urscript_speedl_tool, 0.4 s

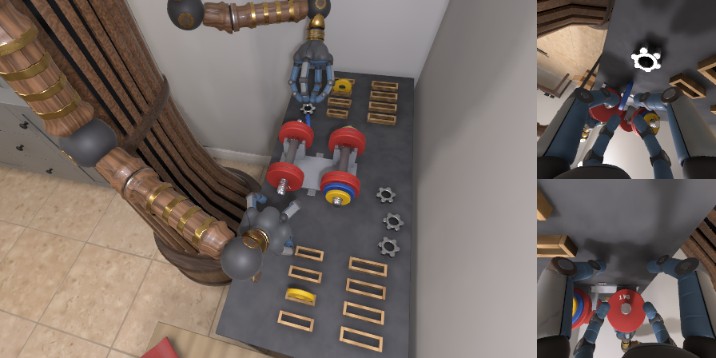R -53 768 365, 18 74 64, -55 -47 69, 102, tips 0 -61 179, 61 0 179, 0 61 179, -61 0 179. L 74 718 785, -13 69 -71, 41 69 60, 40, tips 0 31 177, 31 0 176, 0 -29 176, -30 0 176. Base. Camera 1621, -8 84 54, 100 9 0

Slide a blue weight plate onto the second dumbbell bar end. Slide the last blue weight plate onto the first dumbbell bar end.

speedl(in_tool([0.000, 0.000, 0.000, 0.00, 0.00, 0.00]), a=5) # right
rq_move(121) # right
set_thumb([0.000, 0.000, 0.000]) # right
set_index([0.000, 0.000, 0.000]) # right
set_middle([0.000, 0.000, 0.000]) # right
set_ring([0.000, 0.000, 0.000]) # right
speedl(in_tool([0.008, -0.009, 0.029, 0.25, -0.16, -1.82]), a=5) # left
rq_move(208) # left
set_thumb([0.000, -0.002, 0.001]) # left
set_index([-0.003, 0.000, 0.001]) # left
set_middle([0.000, 0.003, 0.001]) # left
set_ring([0.003, 0.000, 0.001]) # left
set_base([0.000, 0.000, 0.000])
